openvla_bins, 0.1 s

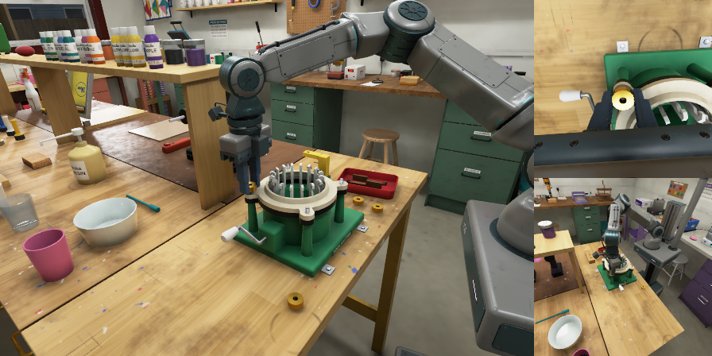R -37 14 675, 5 89 45, 59 -39 71, 26. Camera 1312, -4 -89 -44

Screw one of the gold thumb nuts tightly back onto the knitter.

128 128 128 129 138 133 0
